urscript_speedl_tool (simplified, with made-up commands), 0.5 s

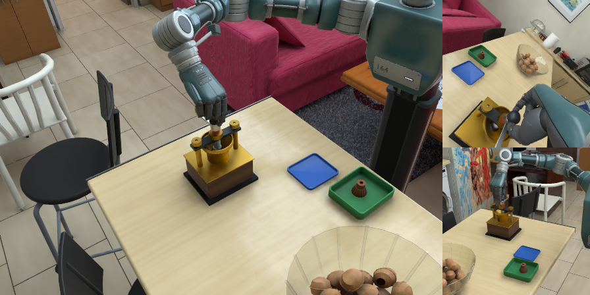R -57 586 751, 0 100 1, 63 0 -78, 9, tips 14 29 124, 16 64 125, 7 43 68, -10 40 60, -21 40 54. Camera 796, -5 67 74, 100 7 0

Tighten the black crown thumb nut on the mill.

speedl(in_tool([-0.001, -0.001, 0.000, 0.02, -0.01, 1.83]), a=5)
rq_move(255)
set_thumb([0.002, 0.001, 0.000])
set_index([0.000, 0.000, 0.000])
set_middle([0.000, 0.001, -0.006])
set_ring([-0.001, 0.002, -0.005])
set_little([-0.001, 0.003, -0.005])
